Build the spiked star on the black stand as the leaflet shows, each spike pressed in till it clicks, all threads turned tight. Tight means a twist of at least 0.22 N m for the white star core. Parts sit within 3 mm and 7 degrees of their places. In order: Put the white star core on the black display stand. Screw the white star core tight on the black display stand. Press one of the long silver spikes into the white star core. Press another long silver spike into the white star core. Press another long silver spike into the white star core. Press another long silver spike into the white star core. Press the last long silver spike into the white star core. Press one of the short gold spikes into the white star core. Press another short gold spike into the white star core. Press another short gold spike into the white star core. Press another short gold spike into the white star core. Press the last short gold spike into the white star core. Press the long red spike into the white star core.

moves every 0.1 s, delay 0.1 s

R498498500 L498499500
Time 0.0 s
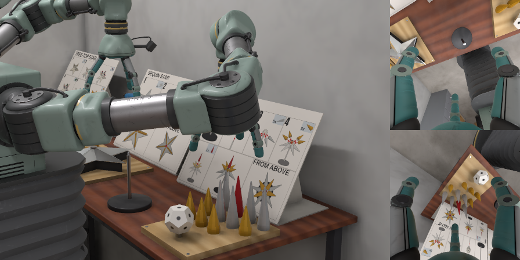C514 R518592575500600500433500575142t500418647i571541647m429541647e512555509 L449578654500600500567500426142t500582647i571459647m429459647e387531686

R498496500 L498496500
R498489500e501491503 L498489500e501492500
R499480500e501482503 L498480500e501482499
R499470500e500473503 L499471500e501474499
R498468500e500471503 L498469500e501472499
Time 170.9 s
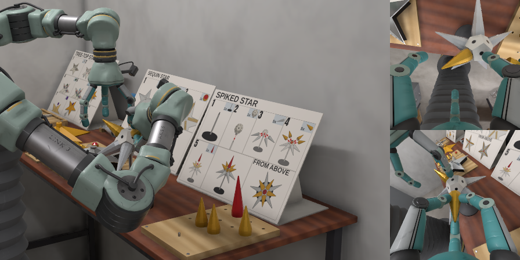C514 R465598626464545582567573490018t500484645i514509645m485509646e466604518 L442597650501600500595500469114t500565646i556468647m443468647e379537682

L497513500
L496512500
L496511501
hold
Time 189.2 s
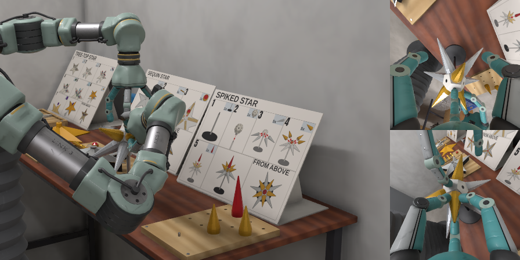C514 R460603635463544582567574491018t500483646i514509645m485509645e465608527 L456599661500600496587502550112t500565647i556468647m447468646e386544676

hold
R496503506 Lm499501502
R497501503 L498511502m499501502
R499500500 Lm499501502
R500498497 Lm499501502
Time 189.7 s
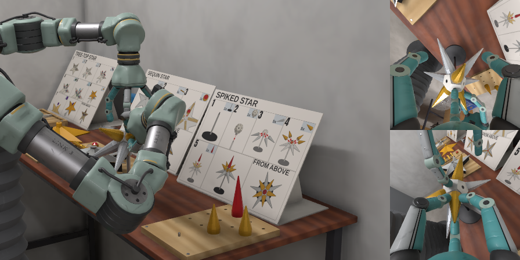C514 R460603635463544581567574491018t500483645i514509645m485509646e465608527 L455599661500600496587502550113t500565647i556468647m445468647e386544677

R500497496
R500497496 L498510499
R500497497 Lm504503502
Lm506503502
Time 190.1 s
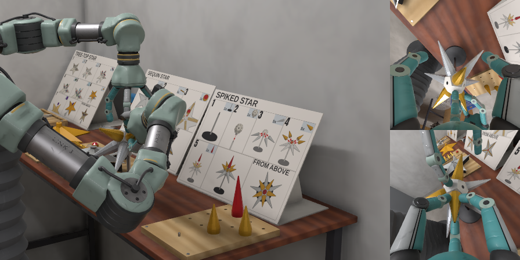C514 R460603634462545581567574491018t500483645i514509646m485509646e465607526 L455600663500600495587502550116t500565647i556468647m440466647e385544677

hold
Lm507504502
Rt500521489i474485482m526484482
Rt500507497i490494495m510494495 Lm507504502
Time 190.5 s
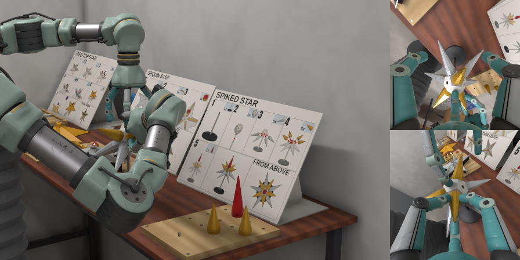C514 R460603634462544581567574491018t500483645i514509646m485509646e465607525 L455600662500600495587502550115t500565647i556468647m441467647e385544677

Rt500499500i501500500m499500500
Rt500498500i501501500m498501500 Lm507504502
Rt500497499i502501499m498501499
Rt500496499i503502499m497502499 Lm507503502
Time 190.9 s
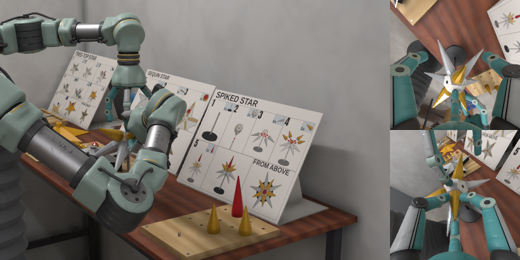C514 R461602633463544581567574491023t500481646i516510646m483510646e465607525 L455600662500600496587502550114t500565647i556468647m443467646e385544677

Rt500493500i507504500m494503500
Rt500494501
Rt500496501m496502501
Rt500498501
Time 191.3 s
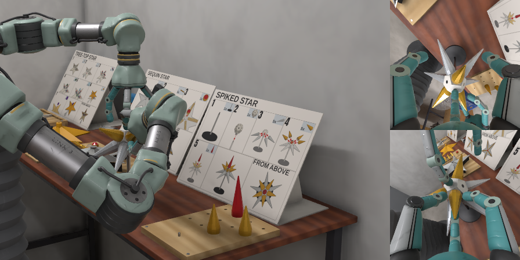C514 R461602633462544581567574491036t500474646i522513646m477513646e465607525 L455600662500600496587502550114t500565647i556468647m443467646e386544676

R500498498
R504493489t500499500i501500500
R509487478 L498508500
R517482465497501499500 L498499500
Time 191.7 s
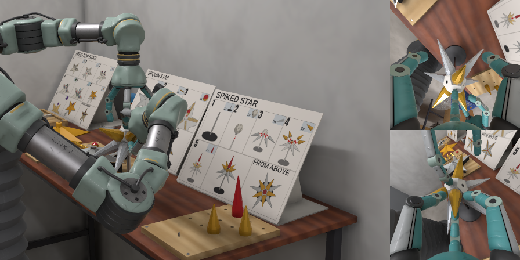C514 R461601632462544581567574491039t500472646i524514646m476514647e465607524 L455600662500600496587502550114t500565647i556468647m443467646e386544676

R524482458493501498500e509473471 L498488499506499501500
R533490458484502495500 L498478495505491501500m507503502
R540500462474502493500 L499471489504479500500
R545508465467504491500 L499477481502462500500m498499499
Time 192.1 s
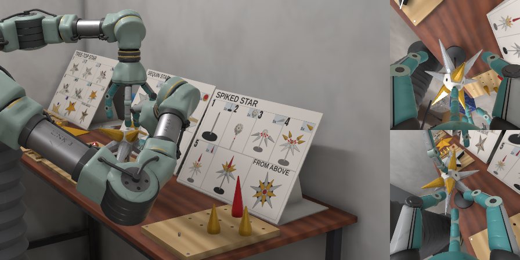C514 R471598619465554577569570482039t500472646i524514646m476514647e468599515 L455596661499600499584501554110t500565647i556468647m449470648e386541676

R547511466464505489500 L500487474501447499500m495498499
R548515466463506488500 L500496469501438500500m495498499e512510486
R549518466463506488500 L501498467501434500500e513515485
R549523466463507487500 L501499466500432500500e514516484
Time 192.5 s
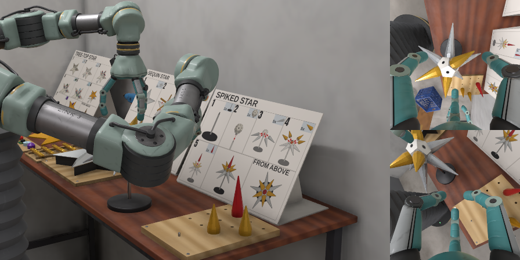C514 R487603607477583550575548454040t500472646i524514646m476514647e476580515 L456592653500600500540500592113t500565647i556468647m445468647e388540673

R548527466464507487500 L501500467500434500500
R545535469466507486500 L500509474500446499500
R540541472470506487500 L499518481500462500500
R527544481479504490500 L498528490500479500500
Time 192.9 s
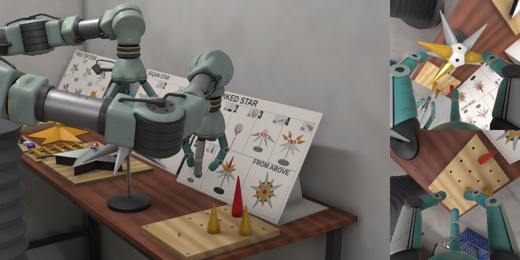C514 R504614595493599515575515436040t500472646i524514646m476514647e481570522 L457593643500600501471499596113t500565647i556468647m444468647e392544668

R514541490488502494500 L498533496
R504529497 L498531499
L498525500
L498515499500500499500
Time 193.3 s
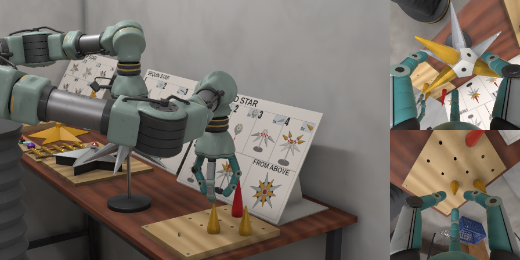C514 R510626591500600500574500432040t500472646i524514646m476514647e481571526 L457604641499600500459499591113t500565647i556468647m444468647e393553668

R497499500
hold
hold
hold
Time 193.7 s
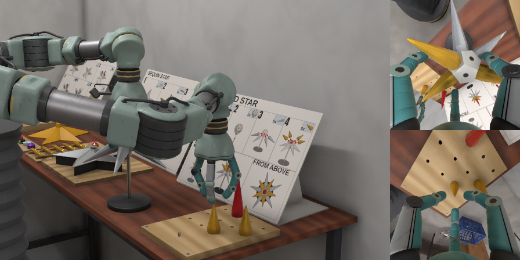C514 R510627591500600500574500433040t500472646i524514646m476514647e481572526 L457607641500600500459500591113t500565647i556468647m444468647e392556668

R498511501500499500500e498511504 L499499501t500495500i497502500m502501500
R498524501 L499499502t500494500i496502500m503501500
R498536501 Li496502500
R499539500 Lt500501500i496502500m503502500
R498533500 Lt500503500i496502500m503502500
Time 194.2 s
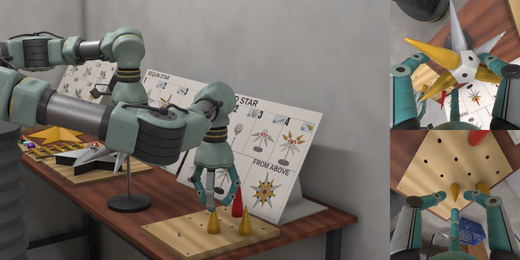C514 R510633591500600500574500433040t500472646i524514646m476514647e480576527 L457607642500600500459500591106t500560647i553469647m446469647e392556668

R498525500 Li496502500m503502500
R498513500 Li496502500m503502500
Li496503500m503502500
Li496503500m503502500
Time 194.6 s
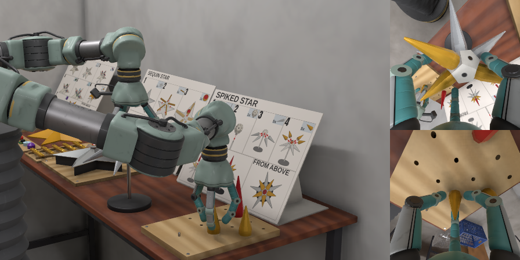C514 R510643591500600500574500433040t500472646i524514646m476514647e479581528 L457607642500600500459500591102t500563647i548472647m450471647e392556668

L498499500i496503500m503502500
Li496502500m504502500
Li496502500m504502500
Li496502500m504502500
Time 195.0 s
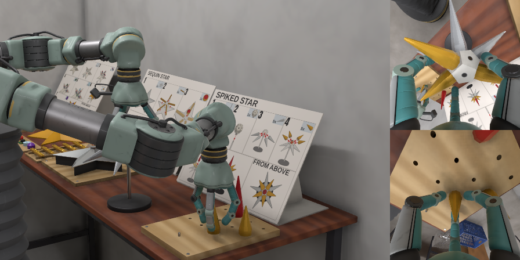C514 R510644591500600500574500433040t500472646i524514646m476514647e479581528 L457607642500600500459500591095t500563647i544475647m453473647e392556668

Rt500502500i498499500m502499500 Li496502500m504502500
Rt500504500i496498500m504498500 Li496502500m504502500
Rt500504500m504497500 Li496502500m504502500
Rt500504500i496498500m504497500 Li496503500m504503500
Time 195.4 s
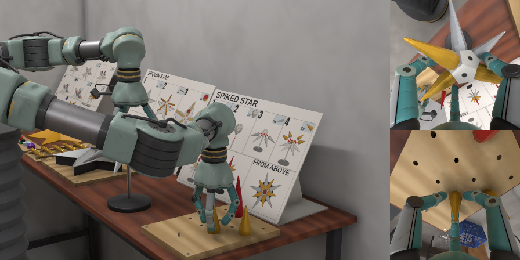C514 R510644591500600500574500433036t500474646i523513646m478513647e479581528 L457607642500600500459500591089t500563647i539477647m458476647e392556668

Rt500504500i496498500m504497500 Li496503500m504503500
Rt500504500i496498500m505498500 Li496503500m505503500
Rt500504500i496498500m505498500 Li495502500m505502500
Rt500504500i496498500m505498500 Li495502500m505503500
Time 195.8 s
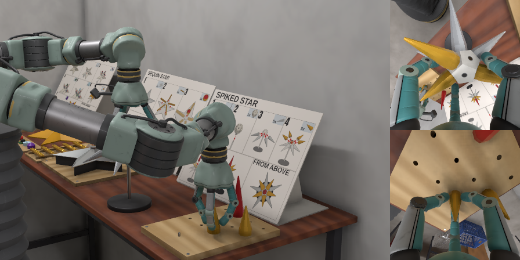C514 R510644591500600500574500433025t500479646i518511646m482510647e479581528 L457607642500600500459500591081t500563647i535480647m463479647e392556668

Rt500503499i496498498m505497498 Li495502500m505503500
Rt500513493i483490489m519489488 Li495503500m505503500
Rt500523486i471483479m530482477 Li495503500m505503500
Rt500527483i467481474m534481472 Li495503500m505503500
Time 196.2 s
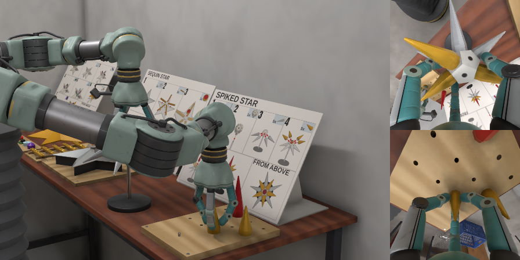C514 R510644591500600500574500433021t500481646i516509646m485509647e479581528 L457607642500600500459500591073t500563647i529483647m469482647e392556668

Rm533481473 Li500501500m505503500
Ri469481475 Li500500499m505503499
R499498500t500522488i473483480m529483478 Lt500497500i498501499m502501499
R499494500t500517491i478486485m524486483 Lt500488500i490505497m508505497
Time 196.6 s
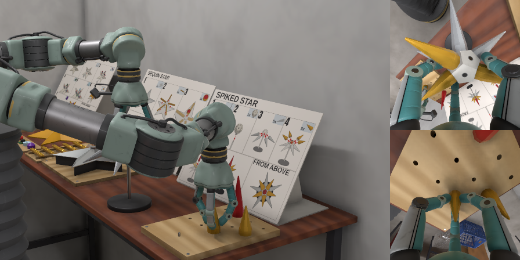C514 R510644591500600500574500433019t500483645i515509645m485509646e479581528 L457607642500600500459500591068t500563647i528484647m474485647e392556668

R499487500
R499469500t500518491
R499450500 Lt500492500i492505498m507504498
R499433500 Lt500491500i491506497m508505497
